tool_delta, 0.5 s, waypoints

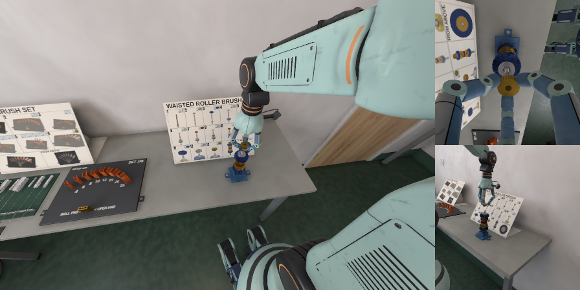R 98 404 344, 1 100 0, -30 0 -96, 25, tips 0 -19 146, 19 11 146, -17 10 146. Base. Camera 634, 0 77 64, 100 0 0

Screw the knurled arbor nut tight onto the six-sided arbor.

R497498532500500500485t500509496i486493493m512494494 B499500500
